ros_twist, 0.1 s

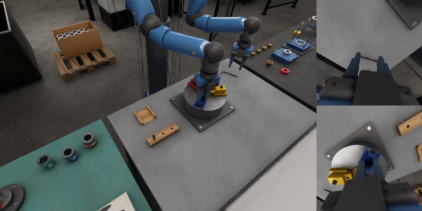R 511 105 141, 0 0 -100, 5 -100 0, 20. L 299 375 118, 0 0 -100, -59 -81 0, 46. Base. Camera 1010 -177 715, -64 10 -76, 17 99 -1

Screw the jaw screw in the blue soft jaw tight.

right_twist: {linear: {x: 0.000, y: 0.000, z: 0.000}, angular: {x: 0.00, y: 0.00, z: 2.09}}
right_gripper: {position: 0.020}
left_twist: {linear: {x: 0.000, y: 0.000, z: 0.000}, angular: {x: 0.00, y: 0.00, z: 0.00}}
left_gripper: {position: 0.046}
cmd_vel: {linear: {x: 0.000, y: 0.000}, angular: {z: 0.00}}
